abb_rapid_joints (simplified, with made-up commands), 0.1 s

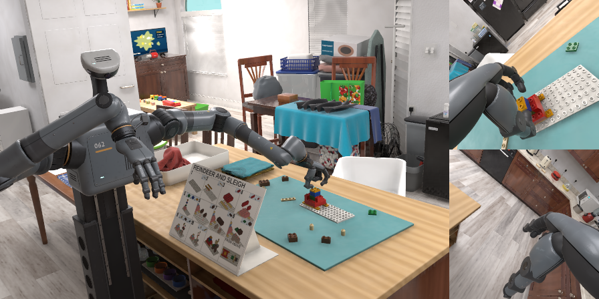R joints 75 67 -39 115 -108 97 -122, 495 -102 409, 0 0 -100, 100 0 0, 96, tips 17 -13 122, 29 106 123, 6 107 125, -18 107 121. L joints -27 80 5 93 41 -68 95, 375 719 114, -1 0 -100, -8 -100 0, 21, tips 17 -20 108, 26 -72 109, 6 -43 75, -13 -40 66. Torso joints 756. Base. Camera 1560 -650 862, -76 58 -30, 63 78 -8
T_ROB_R: MoveAbsJ [75.3,66.9,-39.1,114.6,-107.6,96.9,-121.5], v10, fine, tool0;
T_ROB_R: g_MoveTo 96.0;
T_ROB_R: Set_thumb [16.8,-12.7,121.9];
T_ROB_R: Set_index [29.1,106.0,123.5];
T_ROB_R: Set_middle [5.6,107.0,124.6];
T_ROB_R: Set_ring [-18.0,106.8,121.1];
T_ROB_L: MoveAbsJ [-26.7,80.1,4.6,93.4,41.4,-68.4,94.6], v10, fine, tool0;
T_ROB_L: g_MoveTo 20.8;
T_ROB_L: Set_thumb [17.4,-20.2,107.7];
T_ROB_L: Set_index [26.2,-71.8,109.1];
T_ROB_L: Set_middle [5.6,-43.3,74.6];
T_ROB_L: Set_ring [-13.1,-40.4,66.3];
Set_torso [755.8];
Set_base [0.0,0.0,0.0];

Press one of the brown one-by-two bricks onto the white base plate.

T_ROB_L: MoveAbsJ [-26.9,80.2,4.9,93.9,41.1,-68.3,94.5], v20, fine, tool0;
T_ROB_L: g_MoveTo 21.6;
T_ROB_L: Set_thumb [17.4,-19.3,107.7];
T_ROB_L: Set_index [26.0,-72.9,109.0];
T_ROB_L: Set_middle [5.6,-43.6,74.1];
T_ROB_L: Set_ring [-13.3,-40.6,66.2];
